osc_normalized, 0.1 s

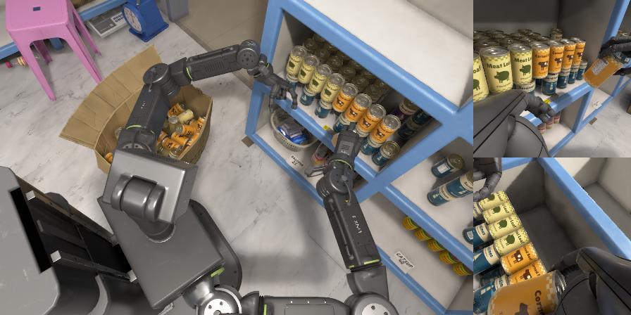R 628 -50 653, 74 14 -66, 49 56 66, 49, tips 13 9 105, 20 70 105, 5 71 105, -9 35 48, -18 35 43. L 557 158 618, -25 -65 -71, -96 26 10, 69, tips 12 1 104, 19 -80 106, 5 -80 105, -8 -33 55, -18 -33 50. Base. Camera 68 -189 1364, 31 34 -89, 82 -57 7

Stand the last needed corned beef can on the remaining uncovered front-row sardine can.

[0.052, -0.102, 0.015, -0.045, 0.074, -0.162, 0.15, 0.000, 0.000, 0.000, 0.000, 0.000, 0.000, 0.000, 0.000, 0.000, 0.000, 0.000, 0.000, 0.000, 0.000, 0.000, -0.115, 0.108, -0.079, 0.065, 0.040, 0.096, -0.70, 0.000, 0.000, 0.000, 0.000, 0.000, 0.000, 0.000, 0.000, 0.000, 0.000, 0.000, 0.000, 0.000, 0.000, 0.000, 0.000, 0.000, 0.000]
